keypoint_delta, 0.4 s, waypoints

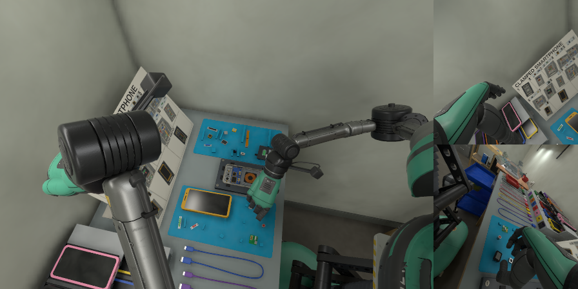R 140 735 248, 0 100 -1, -49 -1 -87, 15, tips 17 26 106, 17 68 108, 6 43 74, -10 40 66, -21 39 59. L -181 364 162, 0 100 0, 94 0 -35, 96, tips 15 12 123, 21 -106 124, 4 -106 125, -13 -107 122, -28 -104 102. Base. Camera 1617, -1 84 55, 100 1 0

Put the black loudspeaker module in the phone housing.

R506521498498501497502501505t500501500i500499500m500501500r500500500l500500500 L500500500 B500500500
